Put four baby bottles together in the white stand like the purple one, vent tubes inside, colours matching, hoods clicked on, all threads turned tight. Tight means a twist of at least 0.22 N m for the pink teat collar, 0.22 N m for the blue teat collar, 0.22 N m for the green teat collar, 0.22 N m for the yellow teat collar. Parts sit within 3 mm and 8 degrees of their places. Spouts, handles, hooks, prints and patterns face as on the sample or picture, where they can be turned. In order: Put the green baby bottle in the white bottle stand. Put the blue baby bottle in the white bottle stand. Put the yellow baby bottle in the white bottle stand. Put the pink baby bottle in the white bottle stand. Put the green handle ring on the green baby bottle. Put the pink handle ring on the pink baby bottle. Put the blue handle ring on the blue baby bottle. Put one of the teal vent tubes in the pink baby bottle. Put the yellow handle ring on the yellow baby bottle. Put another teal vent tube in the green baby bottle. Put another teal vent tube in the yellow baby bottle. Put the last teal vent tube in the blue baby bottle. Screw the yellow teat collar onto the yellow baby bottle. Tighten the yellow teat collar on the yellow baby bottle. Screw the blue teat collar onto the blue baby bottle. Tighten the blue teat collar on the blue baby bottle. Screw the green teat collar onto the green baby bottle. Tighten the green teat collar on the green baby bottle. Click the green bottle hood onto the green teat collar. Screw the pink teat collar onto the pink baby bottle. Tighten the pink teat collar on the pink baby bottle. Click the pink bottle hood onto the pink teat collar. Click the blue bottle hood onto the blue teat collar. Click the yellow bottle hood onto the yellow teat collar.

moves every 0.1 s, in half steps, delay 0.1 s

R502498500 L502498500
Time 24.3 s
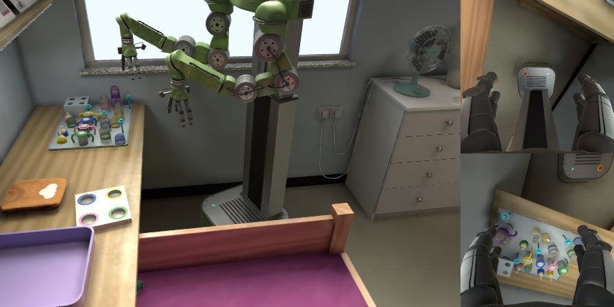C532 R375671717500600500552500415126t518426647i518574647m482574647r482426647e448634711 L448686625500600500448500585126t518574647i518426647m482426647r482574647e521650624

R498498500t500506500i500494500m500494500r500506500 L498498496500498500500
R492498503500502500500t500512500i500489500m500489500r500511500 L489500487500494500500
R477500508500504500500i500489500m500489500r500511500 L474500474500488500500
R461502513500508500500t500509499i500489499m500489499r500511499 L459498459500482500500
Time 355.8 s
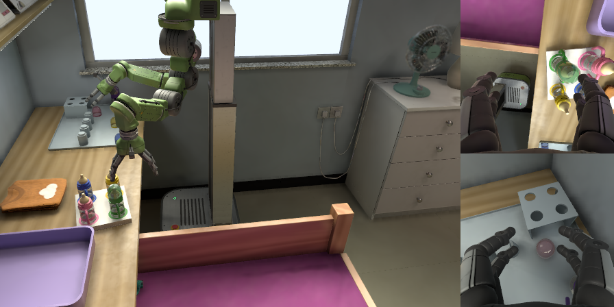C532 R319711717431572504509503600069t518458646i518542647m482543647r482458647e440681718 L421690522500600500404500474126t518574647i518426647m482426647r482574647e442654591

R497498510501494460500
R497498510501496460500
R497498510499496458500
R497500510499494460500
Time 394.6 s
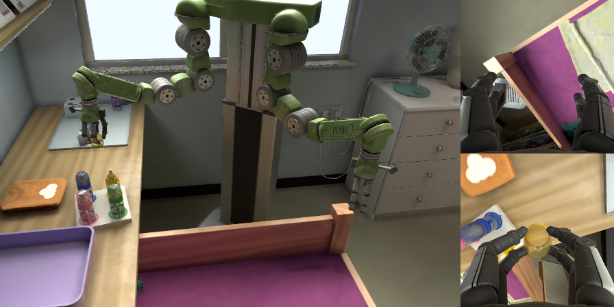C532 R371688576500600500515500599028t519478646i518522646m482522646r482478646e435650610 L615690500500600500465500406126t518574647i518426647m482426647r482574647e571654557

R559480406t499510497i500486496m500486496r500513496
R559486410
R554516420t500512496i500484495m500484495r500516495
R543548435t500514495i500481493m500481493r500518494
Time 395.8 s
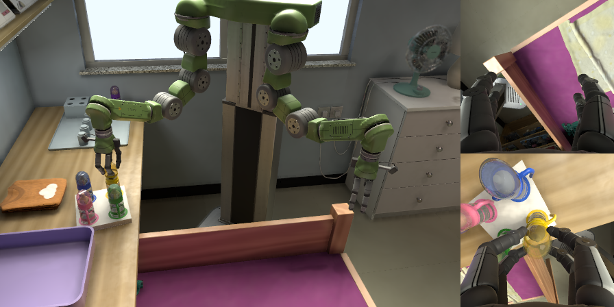C532 R392702543500600500515500599029t519477646i518523646m482523646r482477646e440661599 L615690500500600500466500406126t518574647i518426647m482426647r482574647e571654557

Ri500486495
hold
R500498504
R498498506
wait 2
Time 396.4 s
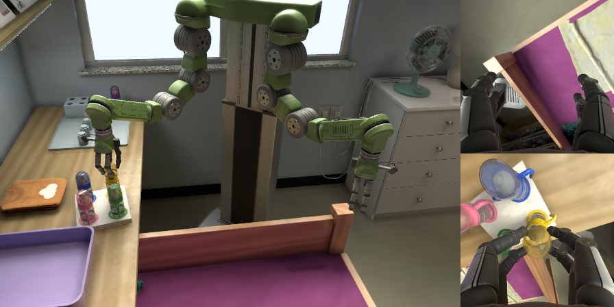C532 R392701543500600500515500599030t519477646i518523646m482523646r482477646e440661599 L615690500500600500465500406126t518574647i518426647m482426647r482574647e571654557

hold
R506504506491500509500
R509510509483500517500
R511512513476500522500t499511496i501484494m501484494r501515495
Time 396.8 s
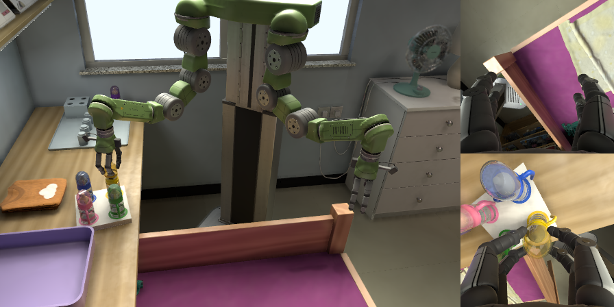C532 R392702544498600497515503599030t519477646i518523646m482523646r482477646e442663601 L614690500500600500466500406126t518574647i518426647m482426647r482574647e571654557

R509510513474500522500i501485495m501485495r501514495
R505508508483500513500
R500504502
R494502496502500500500
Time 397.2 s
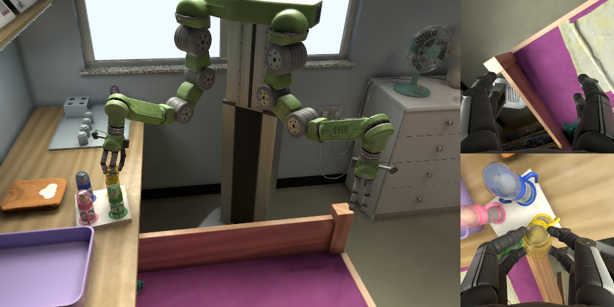C532 R393704545484597481513521597030t519477646i518523646m482523646r482477646e450672610 L615690500500600500466500406126t518574647i518426647m482426647r482574647e571654557

R492502493504500496500
R492502493513500487500
R492502495522500480500
R494506496524500480500i501484495m501484495r501515495
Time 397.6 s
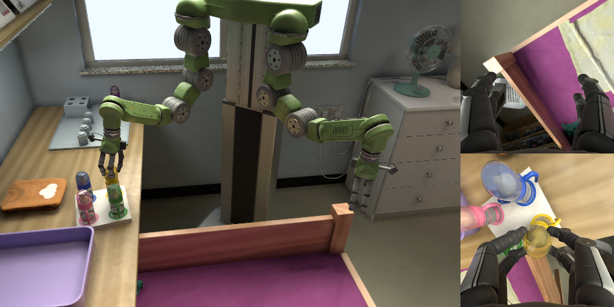C532 R392705544490599488514513598030t519477646i518523646m482523646r482477646e447670607 L615690500500600500465500406126t518574647i518426647m482426647r482574647e571654557

R498510498519500483500i501486495m501485495r501514495
R500508502511500491500
hold
Rt499512496i501483494m501482494r501516495
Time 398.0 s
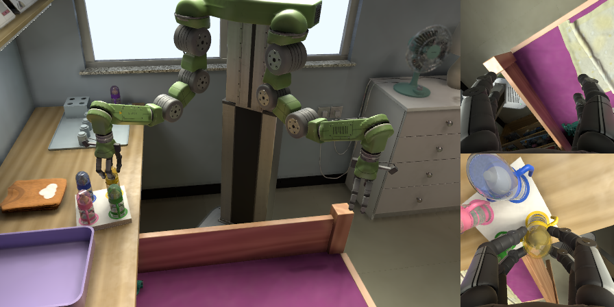C532 R392706543500600500515500599030t519477646i518523646m482523646r482477646e441664600 L615690500500600500465500406126t518574647i518426647m482426647r482574647e571654557

Rt499514495i501480493m501480493r501519494
R500504502t499519492i501474489m501474489r501525490
R502514504t499525489i501466484m501466484r501533485
R504526506i501465483m501465483r501534484
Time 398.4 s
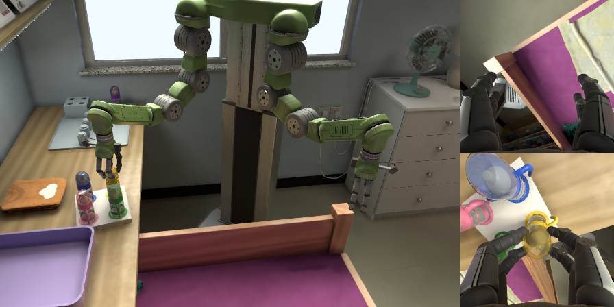C532 R392707543500600500515500599029t519478646i518523646m482523646r482478645e441664600 L615690500500600500466500406126t518574647i518426647m482426647r482574647e571654557

R503538508t499525489
R505546508t499524489m500465483r500534483
R505546508
R503544508m500466484r500534484
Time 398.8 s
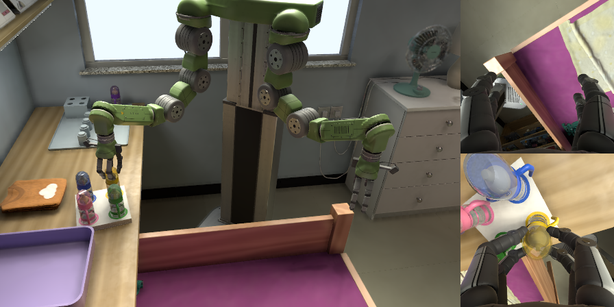C532 R392707543498600498514502599028t519478645i518522645m482522644r482478645e441665600 L615690500500600499465499406126t518574647i518426647m482426647r482574647e571654557

R502528506
R502512504
R500500502
R500490502
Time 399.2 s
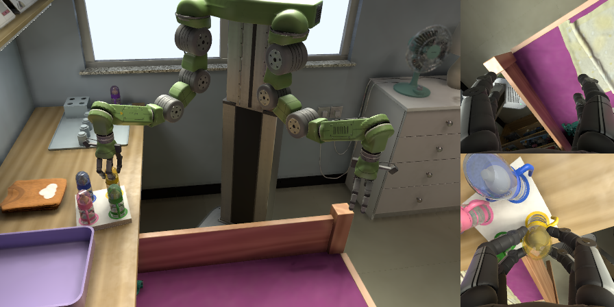C532 R392707543499600500514500599028t519478645i518522645m482522645r482478645e441664600 L615690500500600500465500406126t518574647i518426647m482426647r482574647e571654557

R500484502
R500482504t499522491i500469486m500469486r500531486
R502488504t499516494i500476491m500476491r500524491
hold
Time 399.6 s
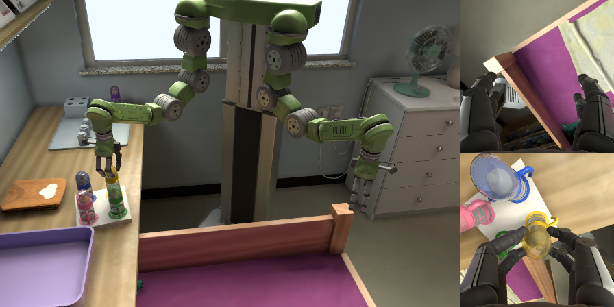C532 R392705543500600500514500599028t520478645i518522645m482522645r482478645e441663599 L615690500500600500466500406126t518574647i518426647m482426647r482574647e571654557

hold
Rt499518493i500473489m500473489r500526489
Rt499521492i500470487m500470487r500530487
Rt499523490i500466484m500467484r500533484
Rt499524490i500465483m500465483r500535483
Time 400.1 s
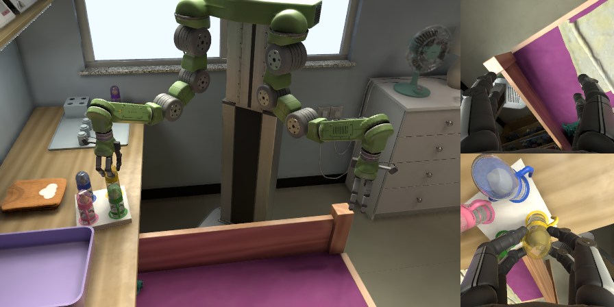C532 R392704543500600500514500599029t520478645i518523645m482522645r482478645e441663599 L615690500500600500465500406126t518574647i518426647m482426647r482574647e571654557

R500502502t499519493i500471488m500471488r500528488
R500510502t499516494i500476491m500476491r500524491
R500512502t499513496i500480493m500480493r500520493
R500510502t499511496i500482494m500483494r500517494
R500506502t499510497i500484495m500484495r500516495
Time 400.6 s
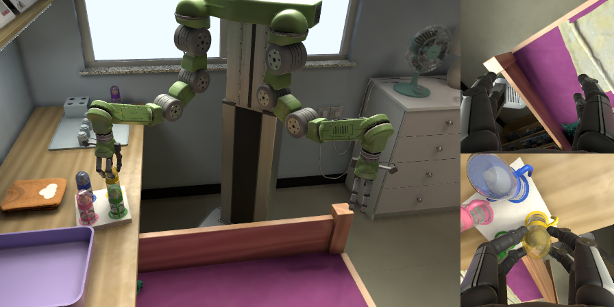C532 R392706543500600500515500599029t520478645i518523645m482522645r482477645e441664600 L615690500500600500465500406126t518574647i518426647m482426647r482574647e571654557

Ri500486496m500486496r500514496
Rt499509498i500487496m500487496r500513496
Rm500488496
Rt499508497i500488496r500512496
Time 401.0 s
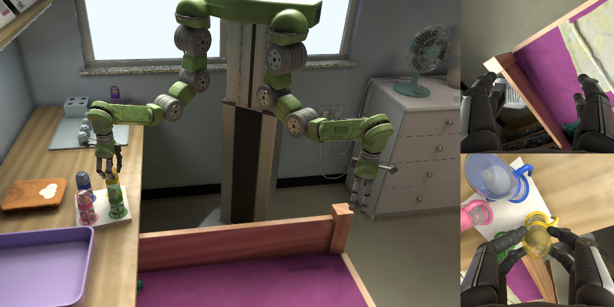C532 R392707543500600500515500599030t520477646i518523646m482523646r482477646e441664600 L615690500500600500465500406126t518574647i518426647m482426647r482574647e571654557

Rt499504498i500494498m500494498r500506498
R500504502t500500499i500499500m500499500r500501500
Rt500499500i500501500m500501500r500499500
Rt500498500i500501500m500501500r500498500
R500496502t500498500i500502500m500502500r500498500
R500486502t500497500i500503500m500502500r500497500
R500466502t499493501i500507501m500507501r500493501
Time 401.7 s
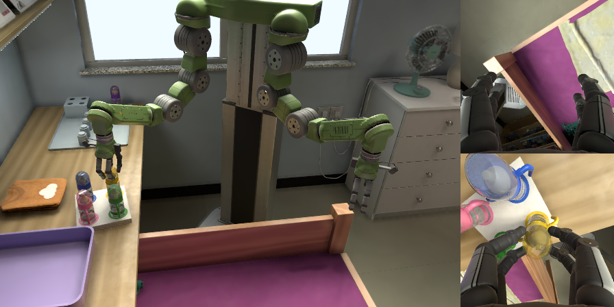C532 R392707543500600500514500599034t520475646i518525646m482525646r482475646e441664599 L615690500500600500465500406126t518574647i518426647m482426647r482574647e571654557

R500442502t499493501i500507501m500507501r500493501
R500428504t499495501i500505501m500505501r500495501
R502424504i500502500
R500436502
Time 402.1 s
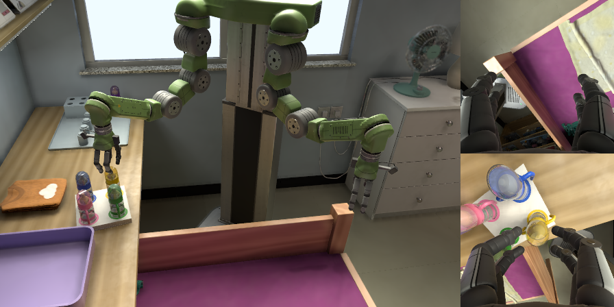C532 R392698543499600500514500599047t519468646i518531647m482531646r482469646e440658599 L615690500500600500466500406126t518574647i518426647m482426647r482574647e571654557

R500458502
R500478502
R500490502
hold
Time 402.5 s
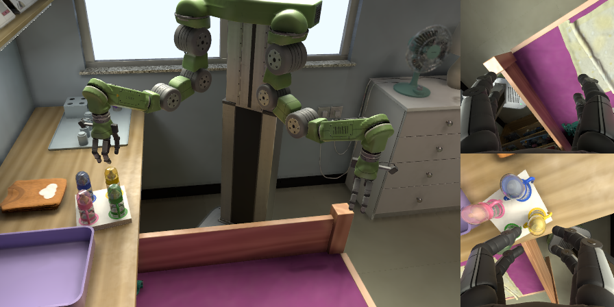C532 R392686543500600500514500599049t519468647i518532647m482532647r482468647e439651598 L615690500500600500466500406126t518574647i518426647m482426647r482574647e571654557

hold
hold
hold
hold
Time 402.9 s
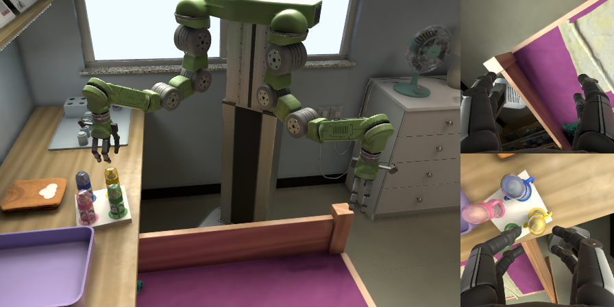C532 R392686543500600500514500599049t519468647i518532647m482532647r482468647e439650598 L615690500500600500465500406126t518574647i518426647m482426647r482574647e571654557

hold
hold
hold
hold
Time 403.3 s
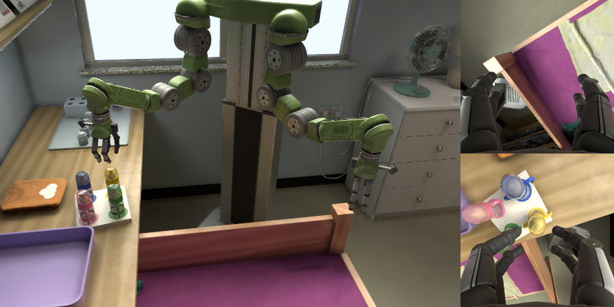C532 R392686543500600500514500599049t519468647i518532647m482532647r482468647e439650598 L615690500500600500465500406126t518574647i518426647m482426647r482574647e571654557

done
